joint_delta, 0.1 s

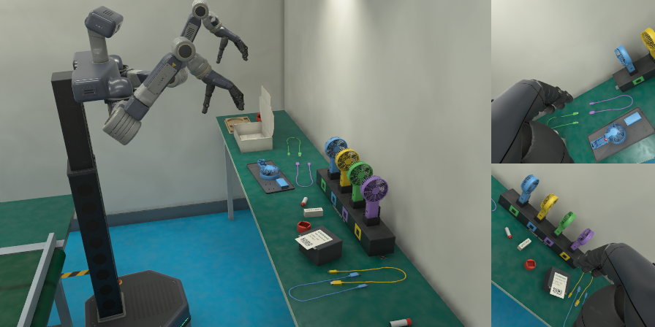R joints 92 101 -45 83 99 -98 -1, 382 -475 562, 0 0 -100, 100 0 0, 96, tips 15 -12 123, 21 106 124, 4 106 125, -13 107 122, -28 104 102. L joints -38 103 4 46 -28 -115 18, 545 -57 621, 0 0 -100, -100 0 0, 96, tips 15 12 123, 21 -106 124, 4 -106 125, -13 -107 122, -28 -104 102. Torso joints 693. Base. Camera 14 -1897 1051, 27 86 -43, 95 -31 -4

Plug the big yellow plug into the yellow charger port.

R497499498495498501497500 L499502500492500504503500 B514482488
